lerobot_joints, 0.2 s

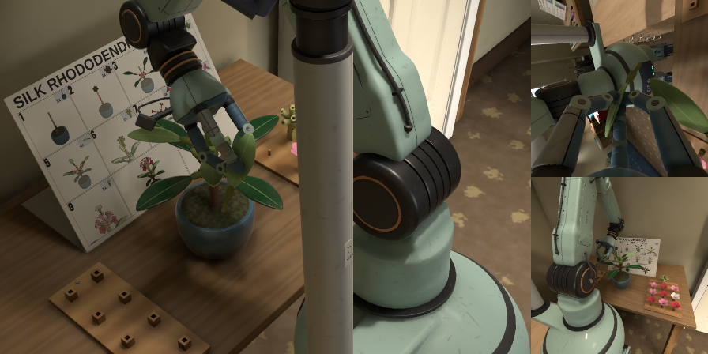R joints -1 21 117 10 91 41, 224 49 279, -81 15 -57, 37 -63 -68, 0, tips 0 -9 146, 5 5 144, -5 4 145. Torso joints 309. Base. Camera -371 667 1016, 49 -56 -66, -75 -66 0
{"j1.pos": -1.4, "j2.pos": 21.0, "j3.pos": 116.6, "j4.pos": 9.9, "j5.pos": 91.5, "j6.pos": 40.8, "grip.pos": 0, "thumb_x.pos": 0.0, "thumb_y.pos": -9.2, "thumb_z.pos": 145.6, "index_x.pos": 5.5, "index_y.pos": 4.6, "index_z.pos": 144.1, "middle_x.pos": -5.3, "middle_y.pos": 4.1, "middle_z.pos": 144.9, "t1.pos": 309.0, "forward.pos": 0.0, "left.pos": 0.0, "turn_left.pos": 0.0}

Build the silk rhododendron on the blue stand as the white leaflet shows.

{"j1.pos": 10.0, "j2.pos": 23.9, "j3.pos": 116.9, "j4.pos": 13.6, "j5.pos": 94.2, "j6.pos": 35.5, "grip.pos": 11, "thumb_x.pos": 1.0, "thumb_y.pos": 11.9, "thumb_z.pos": 132.4, "index_x.pos": -15.5, "index_y.pos": -9.2, "index_z.pos": 126.6, "middle_x.pos": 13.0, "middle_y.pos": -13.6, "middle_z.pos": 128.7, "t1.pos": 309.0, "forward.pos": 0.0, "left.pos": -0.2, "turn_left.pos": 0.0}
